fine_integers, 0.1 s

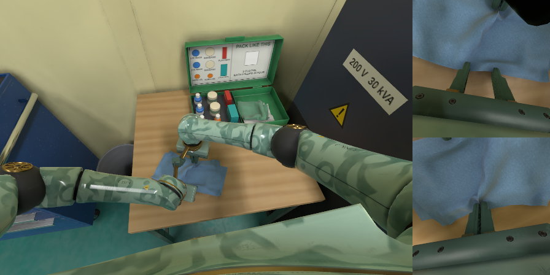R 446 -37 21, -1 0 -100, 42 91 0, 2. L 342 18 16, 34 -16 -93, -43 -90 0, 40. Base. Head -11 56. Camera 105 -14 687, 55 -11 -83, -20 -98 0
44573,-3690,2085,-6748,-30560,9,222,34203,1846,1626,29312,-6654,5738,4013,0,0,0,-1993,9804

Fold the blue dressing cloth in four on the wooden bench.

44496,-3654,1603,-6733,-30578,9,1222,34207,1853,1615,29312,-6655,5737,4014,-14,10,5,-1977,9802
